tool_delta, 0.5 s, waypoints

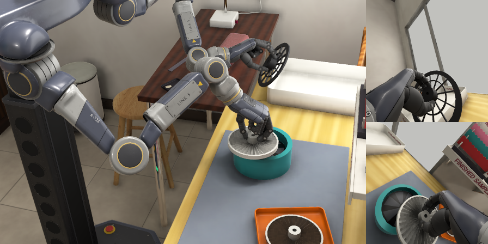R 149 822 1106, 0 100 -1, 99 0 -17, 22, tips 15 27 124, 24 63 125, 6 64 125, -10 43 56, -22 42 51. L 235 776 1439, 81 58 -6, -54 72 -44, 32, tips 15 -22 125, 24 -68 125, 6 -69 125, -10 -43 56, -22 -42 51. Base. Camera 972, -3 57 82, 100 6 0

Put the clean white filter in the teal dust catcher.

R556523502499500500485t501512497i499494498m501494498r500501500l500500501 L500500500500500500485t501483496i498509498m500507498r500501500l500500500 B500500500
